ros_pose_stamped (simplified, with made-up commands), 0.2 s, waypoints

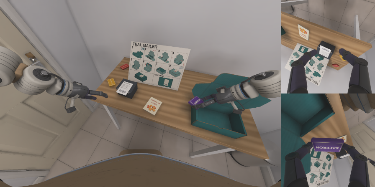R 358 -306 1016, 25 43 -86, -59 78 22, 79, tips 0 -50 146, 0 45 146. L 375 211 1042, 36 -40 -84, 13 92 -38, 60, tips 0 39 146, 0 -39 147. Base. Head 0 52. Camera 92 -1 1433, 62 0 -79, 0 -100 0
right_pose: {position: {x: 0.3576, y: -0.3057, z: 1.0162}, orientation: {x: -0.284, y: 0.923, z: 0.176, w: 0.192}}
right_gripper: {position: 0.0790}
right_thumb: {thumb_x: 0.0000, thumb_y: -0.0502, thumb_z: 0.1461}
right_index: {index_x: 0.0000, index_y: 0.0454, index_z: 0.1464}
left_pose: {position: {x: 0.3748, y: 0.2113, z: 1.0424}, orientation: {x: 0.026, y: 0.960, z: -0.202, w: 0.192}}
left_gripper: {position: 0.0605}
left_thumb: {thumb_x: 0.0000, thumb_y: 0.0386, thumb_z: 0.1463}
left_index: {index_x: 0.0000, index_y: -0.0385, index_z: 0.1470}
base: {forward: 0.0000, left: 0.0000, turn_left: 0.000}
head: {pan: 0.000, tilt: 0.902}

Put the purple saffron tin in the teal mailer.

right_pose: {position: {x: 0.3491, y: -0.3562, z: 1.0001}, orientation: {x: -0.431, y: 0.870, z: 0.150, w: 0.187}}
right_gripper: {position: 0.0640}
right_thumb: {thumb_x: 0.0000, thumb_y: -0.0306, thumb_z: 0.1449}
right_index: {index_x: 0.0000, index_y: 0.0178, index_z: 0.1424}
left_pose: {position: {x: 0.3749, y: 0.2113, z: 1.0423}, orientation: {x: 0.026, y: 0.960, z: -0.203, w: 0.191}}
left_gripper: {position: 0.0608}
left_thumb: {thumb_x: 0.0000, thumb_y: 0.0388, thumb_z: 0.1463}
left_index: {index_x: 0.0000, index_y: -0.0386, index_z: 0.1471}
base: {forward: 0.0000, left: 0.0002, turn_left: 0.000}
